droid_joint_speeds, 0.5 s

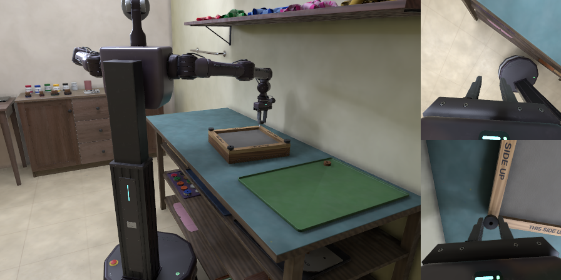R joints 80 58 -90 44 -81 2 -149, 516 -558 108, 0 0 -100, -71 70 0, 32. L joints 99 52 -114 111 -73 -1 121, 434 231 119, 0 0 -100, -44 -90 0, 40. Torso joints 824. Base. Camera -1254 -619 608, 92 20 -34, 21 -98 0

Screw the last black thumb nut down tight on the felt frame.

[0.10, -0.04, -0.21, 0.05, 0.05, 0.11, 0.10, 1.00, 0.02, 0.01, 0.01, 0.01, -0.02, 0.01, 0.01, 0.63, -0.009, 0.000, 0.000, 0.000]
